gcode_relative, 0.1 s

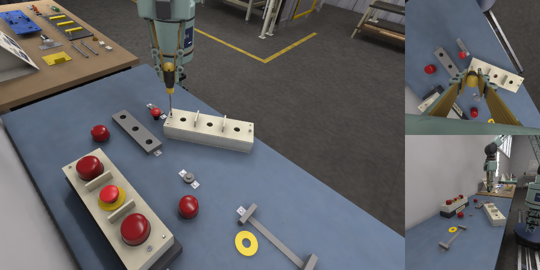R 646 -549 239, 1 1 -100, 68 74 1, 31. Base. Camera 1085 -895 569, -43 53 -74, 72 69 8

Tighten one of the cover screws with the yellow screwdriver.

G91 G1 X-0.4 Y-0.2 Z0.7 A0.0 B-0.1 C8.5 S20.5
